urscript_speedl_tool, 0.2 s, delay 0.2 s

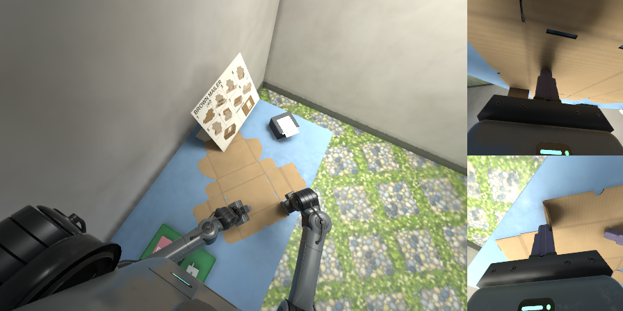R 248 841 81, 0 100 0, -91 0 -42, 0. L 70 893 71, 50 83 23, -42 0 91, 0. Base. Camera 1713, 0 93 36, 100 0 0

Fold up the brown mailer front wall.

speedl(in_tool([0.000, 0.001, -0.010, 0.00, 0.00, 0.00]), a=5) # right
rq_move(255) # right
speedl(in_tool([0.000, 0.000, 0.000, 0.00, 0.00, 0.00]), a=5) # left
rq_move(254) # left
set_base([0.000, 0.000, 0.00])
